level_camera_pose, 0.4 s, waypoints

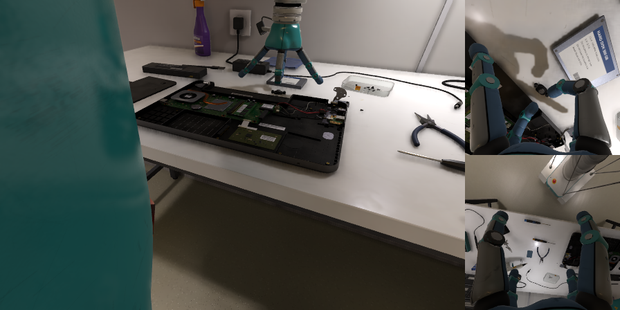R 284 -106 100, 0 100 0, -50 0 87, 126, tips 0 -73 123, 72 0 123, 0 72 123, -72 0 123. L 113 182 573, 0 100 1, 26 -1 97, 24, tips 0 19 110, 94 0 111, 0 -18 110, -93 0 111. Camera 210, 0 57 82, 100 0 0
R571474275500600500450500587126t500500500i500500500m500500500r500500500 L528546393500600501526499597024t500500500i500500500m500500500r500500500

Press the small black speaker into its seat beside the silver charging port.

L528546393500600501526499597026i503500497m500498501r498500498
